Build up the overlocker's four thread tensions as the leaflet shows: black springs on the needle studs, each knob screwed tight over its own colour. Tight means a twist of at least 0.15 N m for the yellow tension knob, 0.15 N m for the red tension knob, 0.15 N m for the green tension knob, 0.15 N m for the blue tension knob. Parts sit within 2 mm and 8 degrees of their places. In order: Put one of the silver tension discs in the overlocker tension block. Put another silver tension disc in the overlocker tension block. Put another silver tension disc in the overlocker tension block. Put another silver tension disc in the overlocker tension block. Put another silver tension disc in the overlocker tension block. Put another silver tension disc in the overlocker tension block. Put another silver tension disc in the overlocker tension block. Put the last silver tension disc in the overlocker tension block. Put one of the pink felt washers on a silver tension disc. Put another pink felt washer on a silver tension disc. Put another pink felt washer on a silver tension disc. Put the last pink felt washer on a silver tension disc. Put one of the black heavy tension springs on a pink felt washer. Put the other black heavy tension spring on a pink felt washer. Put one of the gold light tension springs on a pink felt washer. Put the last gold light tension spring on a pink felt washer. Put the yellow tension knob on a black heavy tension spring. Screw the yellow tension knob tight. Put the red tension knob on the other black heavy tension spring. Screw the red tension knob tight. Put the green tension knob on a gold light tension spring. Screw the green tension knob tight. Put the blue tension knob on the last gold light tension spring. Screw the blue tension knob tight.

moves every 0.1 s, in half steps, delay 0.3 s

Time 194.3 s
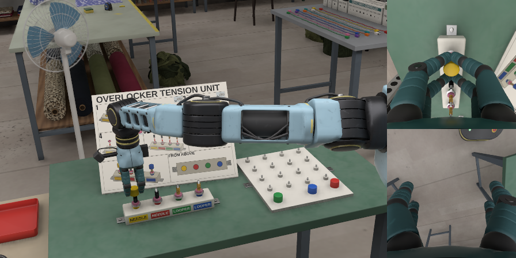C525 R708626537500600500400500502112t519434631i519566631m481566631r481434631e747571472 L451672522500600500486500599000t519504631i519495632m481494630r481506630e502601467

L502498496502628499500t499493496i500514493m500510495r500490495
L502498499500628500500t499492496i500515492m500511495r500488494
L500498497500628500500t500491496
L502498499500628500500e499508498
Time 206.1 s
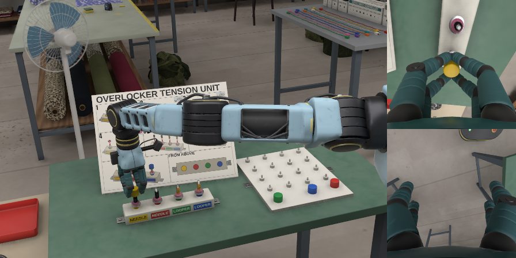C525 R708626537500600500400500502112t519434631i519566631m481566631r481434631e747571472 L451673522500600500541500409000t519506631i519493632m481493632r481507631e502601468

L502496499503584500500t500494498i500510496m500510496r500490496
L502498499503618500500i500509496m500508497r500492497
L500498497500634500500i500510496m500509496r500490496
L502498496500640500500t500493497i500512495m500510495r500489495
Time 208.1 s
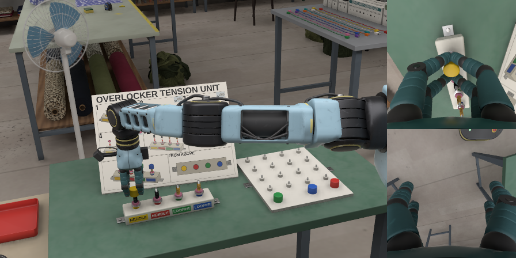C525 R708626537500600500400500502112t519434631i519566631m481566631r481434631e747571472 L451673522500600500524500597000t519505630i519494631m481495631r481506631e502602467

L502498499501644502500
L502498499502644499500
L500498497502642499500
L502498499500642500500
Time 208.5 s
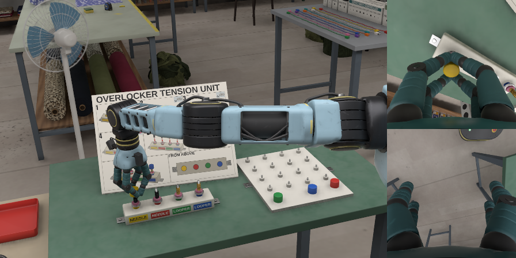C525 R708626538500600500400500502112t519434631i519566631m481566631r481434631e747571472 L451673522500600500590500544000t519505630i519494631m481495631r481506631e502602467

L502498499501638502500
L502498499500614500500
L502498499500584500500
L502498499500546500500
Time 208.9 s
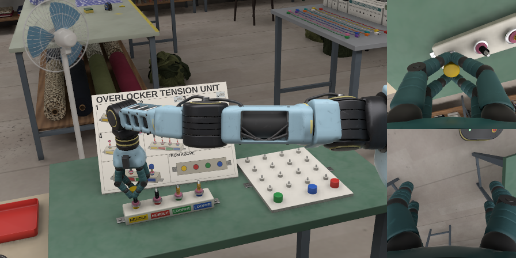C525 R708626538500600500400500502112t519434631i519566631m481566631r481434631e747571472 L451673522500600500595500470000t519505630i519494631m481495631r481506631e502602467

L503498498500520500500
hold
hold
Lt500493497i500512494m500511495r500489495
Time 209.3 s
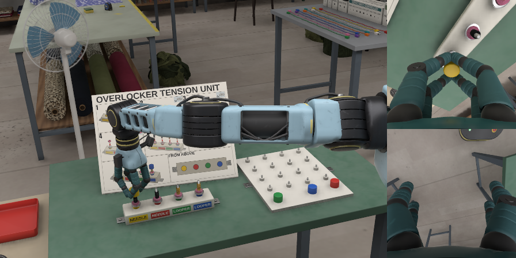C525 R708626538500600500400500502112t519434631i519566631m481566631r481434631e747571472 L451673522500600500578500437000t519505630i519494631m481495631r481506631e502602467

L502498499500494500500t500495498i500510496m500508496r500491496
L502498499500458500500t500498499i500506497m500504497r500495497
L502498499500416500500t500505500i500498499m500497499r500502499
L502498499500382500500t500509500i500492499m500492500r500508500
L502498496501366502500i500492500m500492500e498502494
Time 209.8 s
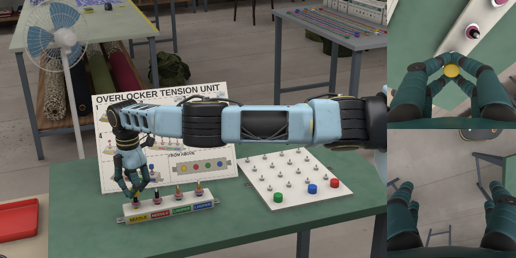C525 R708626537500600500400500502112t519434631i519566631m481566631r481434631e747571472 L451673523500600500585499448000t519506631i519494631m481494631r481506631e502602468

L502498496501360502500r500507501
L502496496500358500500
L502498499500356500500
L502498499500356500500
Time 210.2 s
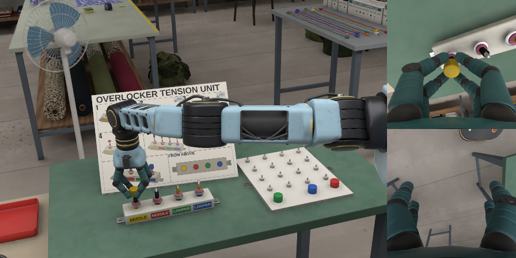C525 R708626538500600500400500502112t519434631i519566631m481566631r481434631e747571472 L451673522500600500597500526012t519514631i519486631m481486631r481514631e502602467

L502498499500356500500
L502498499500358500500
L503498498500358500500
L503498498500358500500
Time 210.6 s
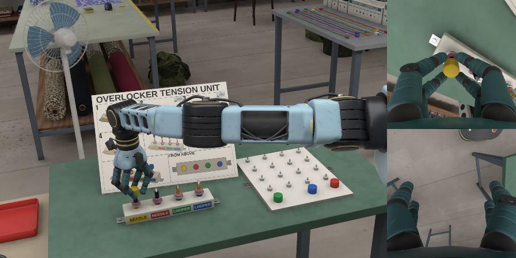C525 R708626538500600500400500502112t519434631i519566631m481566631r481434631e747571472 L451673522500600500551500586012t519514631i519486631m481485631r481515631e502602467

L502498499500358500500
L500498497500358500500
L500498497498356501500e499506498
L502498499499356498500
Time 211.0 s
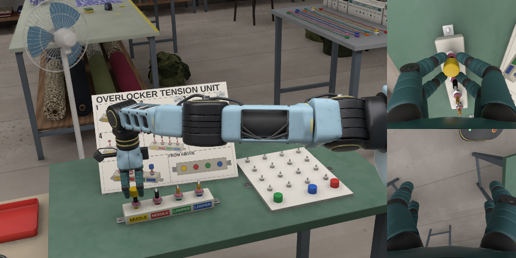C525 R708626537500600500400500502112t519434631i519566631m481566631r481434631e747571472 L451673523500600501467500594012t519514631i519486631m481485631r481515631e502601467

L503498498499358498500
L503498498500358500500
L502498499498358501500
L502498499500356500500
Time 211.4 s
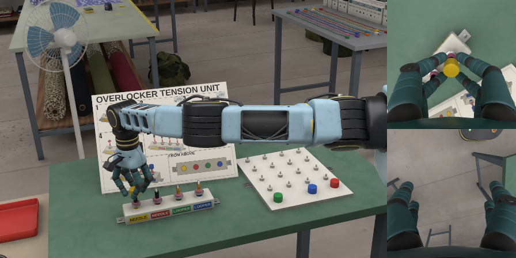C525 R708626538500600500400500502112t519434631i519566631m481566631r481434631e747571472 L451673522501600500403501525012t519514631i519486631m481485631r481515631e502602467

L502498499500358500500
L502498499500358500500
L503498498500358500500
L502498496500356500500
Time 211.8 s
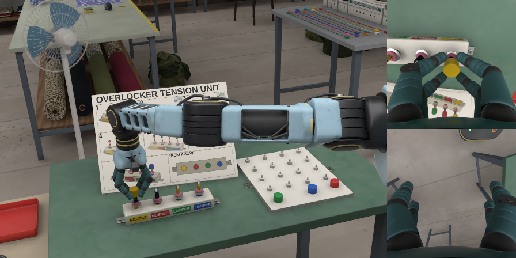C525 R708626538500600500400500502112t519434631i519566631m481566631r481434631e747571472 L451673523500600500419500441012t519514631i519486631m481485631r481515631e502601467

L500498497500356500500
L500498497500362500500t500496500i500505500m500504500r500495500
L502498499500386500500
L502498499500418500500t500496500i500505500m500504500r500494500
